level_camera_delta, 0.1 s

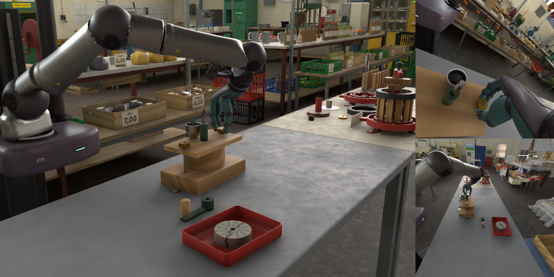R 36 315 1188, 0 100 -1, -52 0 85, 21, tips 15 27 124, 24 63 125, 6 64 125, -10 40 59, -21 40 53. Base. Camera 446, 0 28 96, 100 1 0

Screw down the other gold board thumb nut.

R500500500500571499485t502525492i498487496m500488495r500501498l500501499 B500500500
